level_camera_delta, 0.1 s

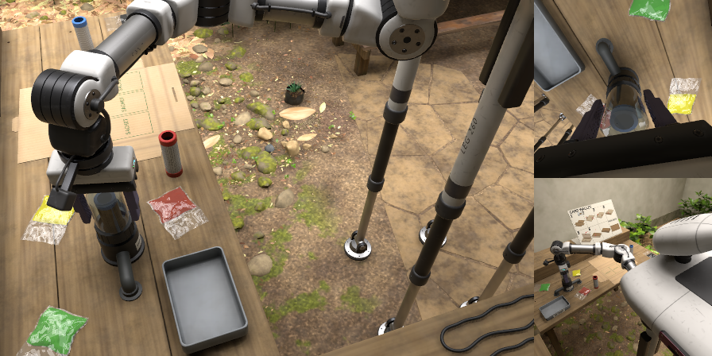R -240 617 479, 0 100 0, -100 0 -7, 63. Camera 1517, 0 75 67, 100 0 0

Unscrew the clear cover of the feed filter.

R500500500500554500500
